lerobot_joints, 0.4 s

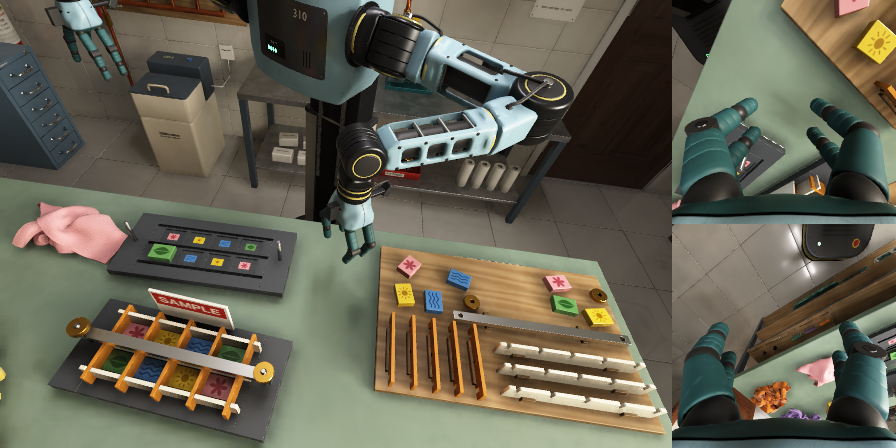R joints 129 84 -113 118 -79 101 124, 383 -360 1096, 0 0 -100, 0 100 0, 112, tips 19 -66 131, 19 66 131, -19 66 131, -19 -66 131. L joints 114 94 -124 133 -98 82 109, 335 336 954, 1 -1 -100, 36 93 -1, 54, tips 19 35 131, 19 -35 131, -19 -35 131, -19 35 131. Torso joints 737. Base. Camera 715 554 1500, -56 -36 -75, -61 79 7
{"right_j1.pos": 128.5, "right_j2.pos": 83.8, "right_j3.pos": -113.3, "right_j4.pos": 117.9, "right_j5.pos": -79.2, "right_j6.pos": 101.4, "right_j7.pos": 124.4, "right_grip.pos": 100, "right_thumb_x.pos": 18.6, "right_thumb_y.pos": -65.9, "right_thumb_z.pos": 131.1, "right_index_x.pos": 18.6, "right_index_y.pos": 65.8, "right_index_z.pos": 131.2, "right_middle_x.pos": -18.6, "right_middle_y.pos": 65.8, "right_middle_z.pos": 131.2, "right_ring_x.pos": -18.6, "right_ring_y.pos": -65.8, "right_ring_z.pos": 131.2, "left_j1.pos": 114.1, "left_j2.pos": 94.1, "left_j3.pos": -124.4, "left_j4.pos": 133.1, "left_j5.pos": -98.3, "left_j6.pos": 82.4, "left_j7.pos": 108.9, "left_grip.pos": 48, "left_thumb_x.pos": 18.6, "left_thumb_y.pos": 35.0, "left_thumb_z.pos": 130.8, "left_index_x.pos": 18.6, "left_index_y.pos": -35.0, "left_index_z.pos": 130.6, "left_middle_x.pos": -18.6, "left_middle_y.pos": -35.5, "left_middle_z.pos": 131.4, "left_ring_x.pos": -18.6, "left_ring_y.pos": 35.1, "left_ring_z.pos": 130.9, "t1.pos": 737.4, "forward.pos": 0.0, "left.pos": 0.0, "turn_left.pos": 0.0}

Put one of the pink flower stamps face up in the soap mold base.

{"right_j1.pos": 128.4, "right_j2.pos": 83.5, "right_j3.pos": -113.3, "right_j4.pos": 117.7, "right_j5.pos": -79.3, "right_j6.pos": 101.3, "right_j7.pos": 124.4, "right_grip.pos": 100, "right_thumb_x.pos": 18.6, "right_thumb_y.pos": -65.8, "right_thumb_z.pos": 131.2, "right_index_x.pos": 18.6, "right_index_y.pos": 65.7, "right_index_z.pos": 131.2, "right_middle_x.pos": -18.6, "right_middle_y.pos": 65.7, "right_middle_z.pos": 131.2, "right_ring_x.pos": -18.6, "right_ring_y.pos": -65.7, "right_ring_z.pos": 131.2, "left_j1.pos": 107.3, "left_j2.pos": 122.2, "left_j3.pos": -118.9, "left_j4.pos": 132.7, "left_j5.pos": -106.2, "left_j6.pos": 86.0, "left_j7.pos": 95.2, "left_grip.pos": 48, "left_thumb_x.pos": 18.6, "left_thumb_y.pos": 35.8, "left_thumb_z.pos": 130.7, "left_index_x.pos": 18.6, "left_index_y.pos": -35.5, "left_index_z.pos": 131.0, "left_middle_x.pos": -18.6, "left_middle_y.pos": -36.2, "left_middle_z.pos": 131.4, "left_ring_x.pos": -18.6, "left_ring_y.pos": 35.4, "left_ring_z.pos": 130.9, "t1.pos": 737.5, "forward.pos": 0.1, "left.pos": 0.0, "turn_left.pos": 0.0}
